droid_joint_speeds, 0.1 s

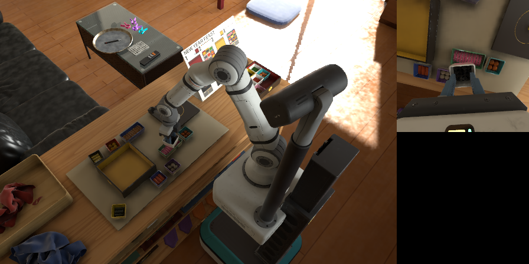R joints -22 23 124 1 32 0, 455 159 141, 1 1 -100, 37 -93 -1, 34. Torso joints 494. Base. Camera -212 643 1308, 42 -41 -81, -70 -71 0

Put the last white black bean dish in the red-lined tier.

[0.53, -0.16, 0.26, -0.11, -0.12, -0.37, 0.66, 0.000, 0.000, 0.000, 0.00]
